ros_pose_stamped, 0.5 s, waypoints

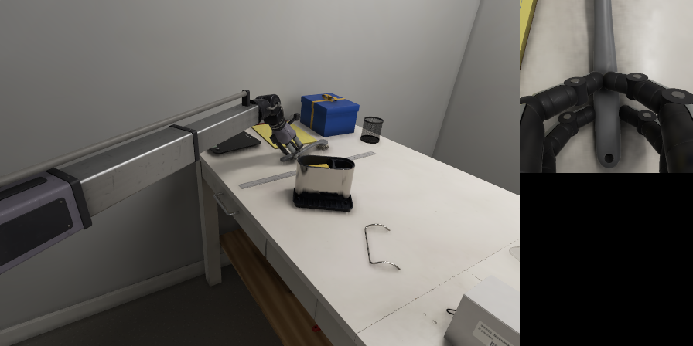R 561 -1018 884, 5 -54 -84, -100 -10 0, 0, tips 18 -9 143, 18 5 141, -18 18 145, -18 -17 145. Camera -348 -359 1394, 77 -43 -48, -48 -88 2
pose: {position: {x: 0.5609, y: -1.0185, z: 0.8841}, orientation: {x: 0.711, y: -0.644, z: 0.210, w: 0.191}}
gripper: {position: 0.0000}
thumb: {thumb_x: 0.0184, thumb_y: -0.0085, thumb_z: 0.1427}
index: {index_x: 0.0184, index_y: 0.0045, index_z: 0.1413}
middle: {middle_x: -0.0184, middle_y: 0.0181, middle_z: 0.1453}
ring: {ring_x: -0.0184, ring_y: -0.0175, ring_z: 0.1454}

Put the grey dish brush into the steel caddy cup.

pose: {position: {x: 0.5580, y: -0.9841, z: 0.8845}, orientation: {x: 0.711, y: -0.644, z: 0.210, w: 0.191}}
thumb: {thumb_x: 0.0184, thumb_y: -0.0075, thumb_z: 0.1421}
index: {index_x: 0.0184, index_y: 0.0025, index_z: 0.1400}
middle: {middle_x: -0.0184, middle_y: 0.0026, middle_z: 0.1399}
ring: {ring_x: -0.0184, ring_y: -0.0023, ring_z: 0.1400}
